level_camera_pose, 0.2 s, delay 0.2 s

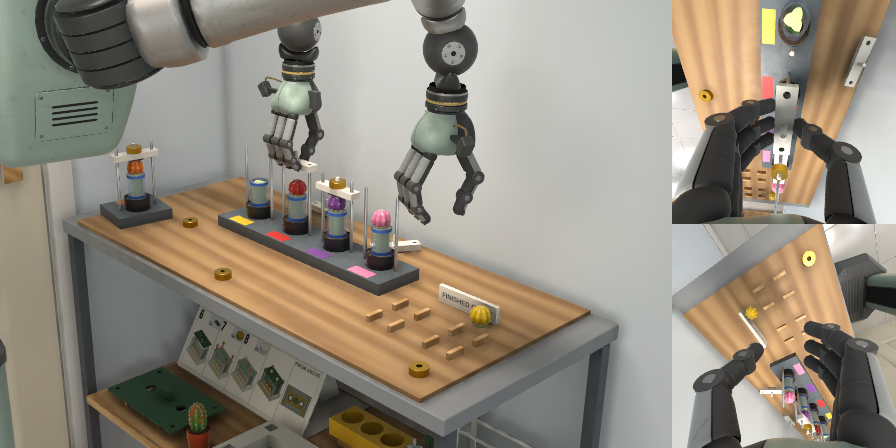R 155 520 1418, -3 100 -1, -95 -3 -33, 47, tips 0 -33 145, 23 31 147, 0 32 147, -23 31 147. L -69 565 1791, -3 100 -5, 72 5 69, 17, tips 0 18 144, 23 -17 146, 0 -17 147, -23 -17 146. Base. Camera 1578, 0 36 93, 100 -1 0
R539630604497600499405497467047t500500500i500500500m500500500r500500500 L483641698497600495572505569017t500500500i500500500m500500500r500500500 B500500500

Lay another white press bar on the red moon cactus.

L483644698497600496573505568002t500489496i500506498m500507498r500506498
